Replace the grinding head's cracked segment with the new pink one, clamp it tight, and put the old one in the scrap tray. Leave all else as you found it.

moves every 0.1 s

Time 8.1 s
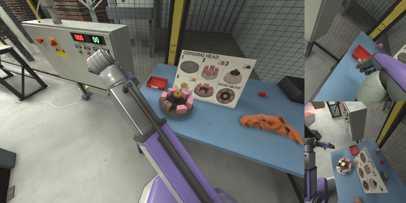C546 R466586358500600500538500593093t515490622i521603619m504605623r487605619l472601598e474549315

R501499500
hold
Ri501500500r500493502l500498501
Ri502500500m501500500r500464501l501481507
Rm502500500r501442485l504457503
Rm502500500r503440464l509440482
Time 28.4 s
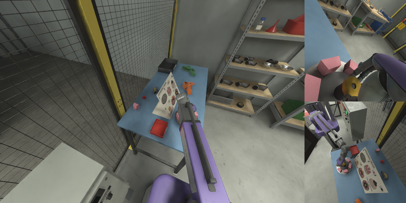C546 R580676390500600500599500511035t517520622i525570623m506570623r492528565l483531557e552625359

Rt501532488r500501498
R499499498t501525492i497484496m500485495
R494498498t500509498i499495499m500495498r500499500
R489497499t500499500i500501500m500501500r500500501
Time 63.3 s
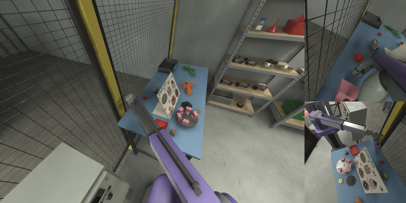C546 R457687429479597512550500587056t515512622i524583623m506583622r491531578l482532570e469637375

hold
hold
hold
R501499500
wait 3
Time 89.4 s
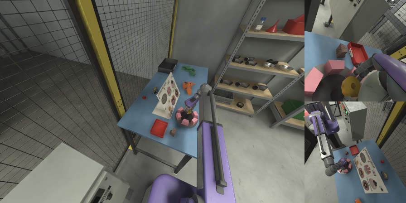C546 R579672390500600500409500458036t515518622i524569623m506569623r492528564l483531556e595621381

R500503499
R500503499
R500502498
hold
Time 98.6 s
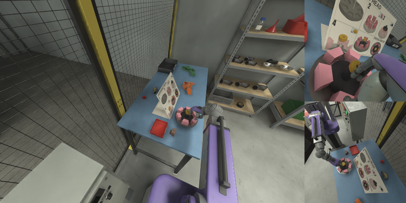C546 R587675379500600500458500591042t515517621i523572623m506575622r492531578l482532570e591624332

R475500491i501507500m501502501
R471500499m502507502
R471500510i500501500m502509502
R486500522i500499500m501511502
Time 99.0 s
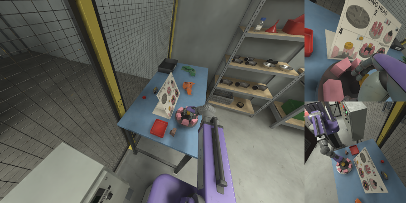C546 R575675379500600500458500591045t515517621i524579623m507575622r492531578l482532570e582624331

R505500528m500505501
R517500522m499499500
R521500512
R513500508m499494499
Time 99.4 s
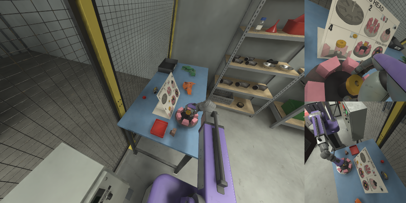C546 R580676388500600499458500591049t515517621i524580623m507583624r492531578l482532570e587624340

R503501508m499492499
R499501505
hold
Rm500501500
hold
Rt500499500i500501500m500503500
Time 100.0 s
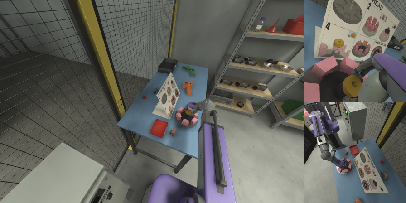C546 R580676390500600500458500591045t515517621i524578623m506577623r492531578l482532570e587625343

R500499499500499500500
R500499499500496500500
R501499499500492500500
R501499499501487500500
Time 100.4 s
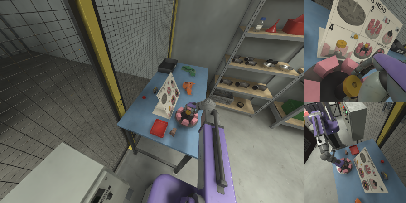C546 R580676390500600500453500588048t515516621i524579623m506579623r492531578l482532570e588625344

R501499499500478500500
R501499499500469500500
R500499500500458500500
R500499500500449500500
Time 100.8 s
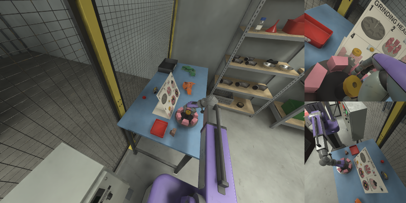C546 R580676390501600500413500550048t515516621i524579623m506579623r492531578l482532570e595625353

R501499500499445500500
R501499500499444500500
R501499500499444501500
R500498499499448501500
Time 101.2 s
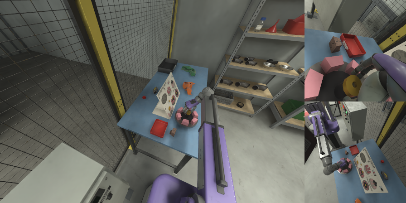C546 R580676390500600501405500470048t515516621i524579623m506579623r492531578l482532570e598625375

R500498499499468500500
R500499499499488500500
hold
R500499499499500500500
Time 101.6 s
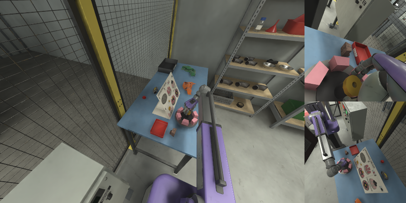C546 R580676390500600500412500452048t515516621i524579623m506579623r492531578l482532570e595625383

R500499499t500501500i500498500m500499500
R500499499500502499500t500504500i500495500m500495500
R501499499500503500500t500507500i500492500m500492500
R501499499500502500500t500510500i500490500m500490500
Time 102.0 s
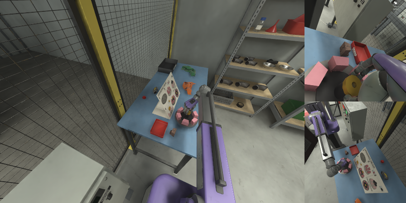C546 R580676390500600500411500455039t515520622i524574623m506575623r492531578l482532570e596625382

Rt500509500i500498500m500501500
Rt501512497i499493499m500492497r500500498l501500499
Rt503528490i498485497m499484494r500499496l501500497
Rt505538482i497477494m499476491l502499496
R500499498500503500500r500499496l502499496
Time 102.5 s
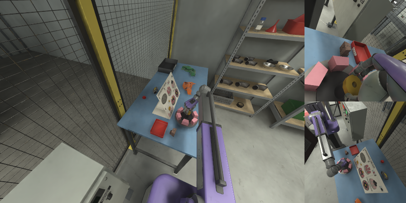C546 R580676390500600500411500455035t515523622i524573623m506573623r492530575l483531566e596625382

R500499498500520500500t505539482i497475494m500475491r500499496l501499496
R501499499500539500500m500476491r500499496l501499496
R501499498501551500500t505540481r500499496l501499496
R501499498501555500500r500499496l501500496
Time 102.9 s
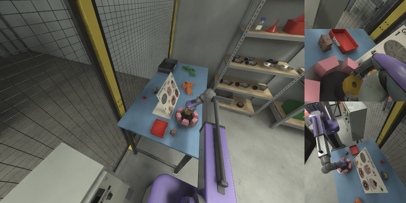C546 R580676390500600499401500512035t514523622i525572623m506573623r492529571l484530561e599625370

R501499499501556500500r500499496
R501499499501557500500r500499496
R501499499501557500500r500499496l500501498
R500500499501557500500
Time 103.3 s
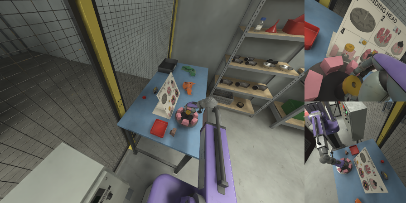C546 R580676390499600499443501582035t515523622i525572623m506573623r492528567l484531558e593625349

R500500499501556499500
R500499499501556499500t506540481r500500497
R500499499501555499500
R500500499501554499500
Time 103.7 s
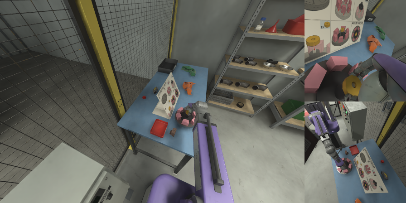C546 R580676390499600499521501598035t515523622i525572623m506573623r492528565l483531557e575624338

R500499499500551499500
R501499499500546499500
R501499499501530498500
R501499499500512498500t508541480r499501498
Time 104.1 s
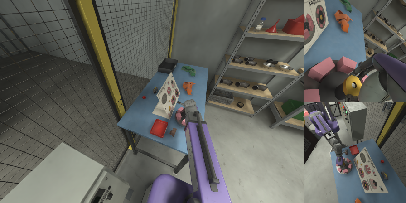C546 R580676390500600501568500573035t513523622i526571623m507573623r492528565l483531557e562625342

hold
R502499499500500500500
hold
R501499499
R501499499500501500500
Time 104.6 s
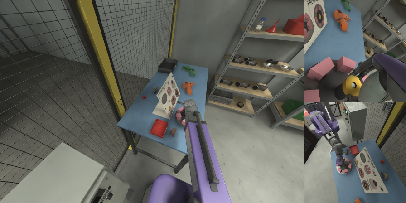C546 R580676390500600500569500573035t513522622i526571623m507573623r492529564l483531557e561625342

R501499499500510500500t510541480i495477493
R501499499500520500500
R501499499500524500500
R501499499500524500500
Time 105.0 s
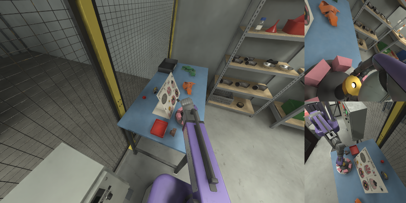C546 R580676390500600500584500555035t515522622i525571623m506572623r492529564l483531557e557625346

R501499499499523500500
R501499499499522500500
R501499499500521500500
R501499499500520499500
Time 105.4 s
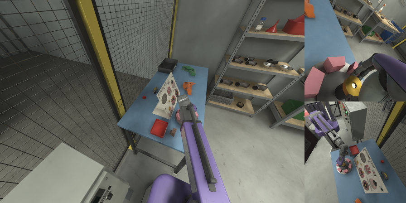C546 R580676390500600500597500525035t512522622i525571623m507572623r492529564l483531557e554625354

R501499498500518500500
R501499498500517500500t514542480
R501499497499516500500
R501499497499514500500t517542479
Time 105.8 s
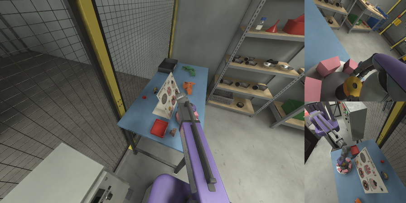C546 R580676391500600500600500502034t509522621i525570623m507573623r492529564l483531557e552625361

R501499497500513500500
R501498497500511500500t519542479
R501498497500507500500
hold
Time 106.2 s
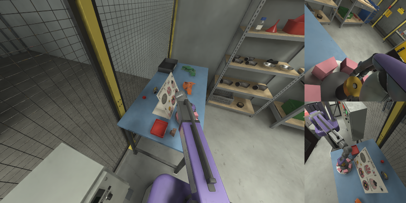C546 R580676391500600501599500489034t509522621i526570623m507573623r492529564l483531557e552625364

Rt520543478i495477493
hold
Rt516537484i495481495m498480493
Rt507515497i497493499m499492498r500500499l500500501
R501497497t499500500i499500500m500501500r501500500l501500500
Rt499499500i500501500r499500500l501500500
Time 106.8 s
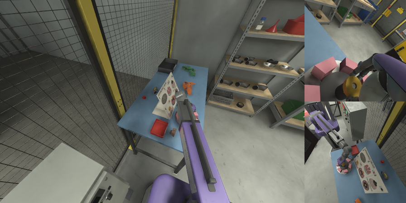C546 R580676390501600500599500488037t510520622i526571623m507573623r492529565l483531557e552625364

R500498499500502501500m500501500r499500500l501500500
R500499499t500501499i500500499m500502500l499500500
Rt500499499i500502500m500503500r500500499l500500501
Rt502494499i499506500m500506500r500500503l500500503
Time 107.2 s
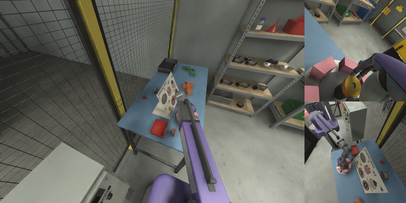C546 R580676390500600500599500487040t509519621i526573622m507575623r492528565l482531556e552624365

R501498499t504491500i499511501m500508500r500500505l500501505
R501491499i498510500m499508499r500502509l500500507
R500482499t503497501i498505500m499504500l500501509
R497481496t502500501m499501500r500502506
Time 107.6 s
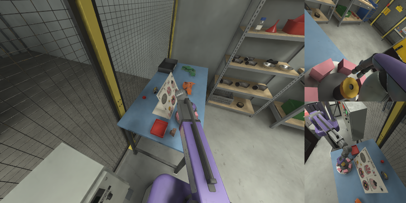C546 R580672390500600500599500487058t513511622i524584623m506584623r492530573l482531564e552621365

R493484491500502500500i499499500m500499500l500501505
R486492482500504500500r500501503l500500504
R478500475500505500500l500501502
R472506469499507500500l500501502
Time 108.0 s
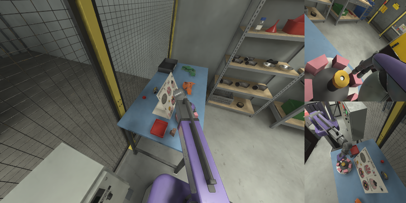C546 R574669384500600501598500482057t514512622i524583623m506583623r492531578l482532569e546618359

R469510466499509500500
R469514466500510500500l500500501
R469515466500510501500
R469517466499510501500
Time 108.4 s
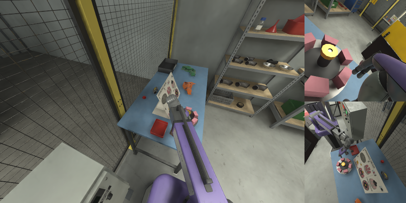C546 R560674370501600501595500468057t514512622i524583623m506583623r492531578l482532570e536623349

R470519467499510501500
R474519472499508501500
R478520476499507501500
R485517483499505500500
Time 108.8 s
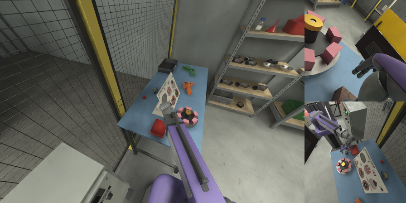C546 R549683357500600500590500457057t514512622i524583623m506583623r492531578l482532570e527630341

R491514489500503501500
R496508495500501501500
hold
hold
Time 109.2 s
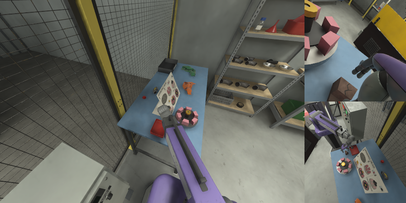C546 R546687355500600500589500455057t514512622i524583623m506583623r492531578l482532570e525633339

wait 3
R501500500
hold
hold
R501499499
hold
R501500499t501501500i500499500m500499500
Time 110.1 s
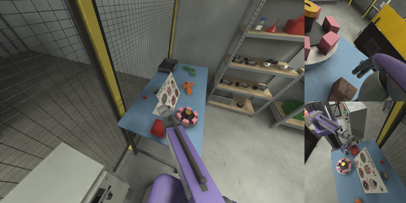C546 R546687355500600500589500455057t514512622i524583623m506583623r492531578l482532570e525633340

R501508499500501500500t501505500i500496500m500495500
R501516499t500508500i500493500m500492500
R501519500t500510500i500490500m500490500
R501517500t500508500i500489500m500489500
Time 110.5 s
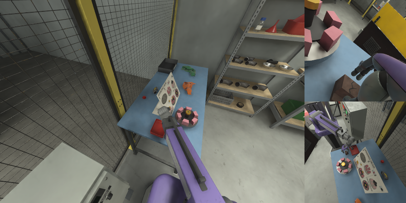C546 R546693355500600500589500454042t515519622i524576623m506576623r492531578l482532570e526638340

R501510499i500489500m500489500
Rt500504500i500491500m500489500
Rt500505500i500494500m500495500
Rt500504498m500498499
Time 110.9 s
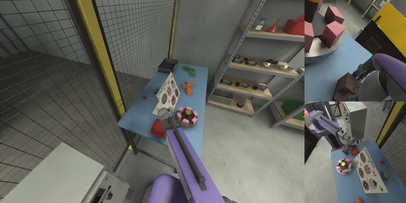C546 R546696355500600500589500454028t515523623i524566623m507565624r492531578l482532570e526640340

Rt501517494i499491498m499493496r500499497l501499498
Rt503528489i498485496m499486494r500499496l501499496
Rt504533487i497483495m499484493r500499496
Rt504533487i497482495m499483493r500499496l502499496
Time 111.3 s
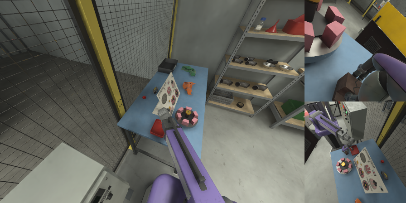C546 R546696355500600500589500454025t515525622i523564623m506564622r492530575l483531567e526640340

Rt504533486r500499496l501500496
Rr500499496l501500496
R500489500r500499496l501499496
R499478500500499500500i498481495r500499496l501500496
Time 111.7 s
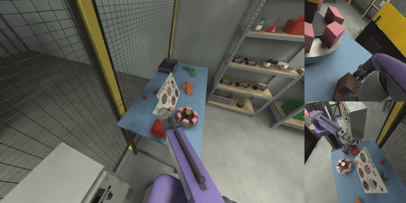C546 R546694355500600500589500454024t515525622i523565623m505564623r492529571l484531562e525639340

R490470503500495500500r500499496
R480467509500492500500r500499496l500500498
R467473515500490500500t503532486i499483495m500485493r500499496l500500498
R458485519500489500500t503531488i499484496m500486494r500500496
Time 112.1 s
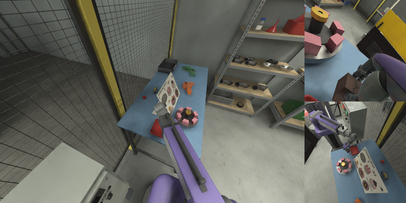C546 R538682359500600500593500463024t515524622i523563623m506564623r492528567l484531558e518629341

R455495520500489500500t503530488i498485496
R460501518500491501500i497486496m499487494
R470504513500493501500t504529489i498487496m499487495r500501498
R479505509t504528490m500488495
